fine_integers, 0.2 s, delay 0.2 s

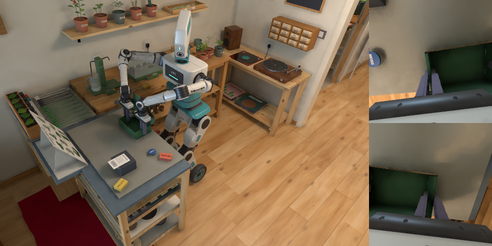R 491 -132 48, 1 -4 -100, 2 -100 4, 18. L 483 74 44, 0 1 -100, 3 -100 -1, 8. Base. Camera 1265 1284 1307, -54 -55 -63, -74 67 5
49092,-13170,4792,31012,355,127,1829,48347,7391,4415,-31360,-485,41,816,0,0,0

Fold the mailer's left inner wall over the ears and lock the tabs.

49035,-13433,3891,30704,257,-40,3328,48376,7696,4453,-31230,-400,41,0,0,-2,-1
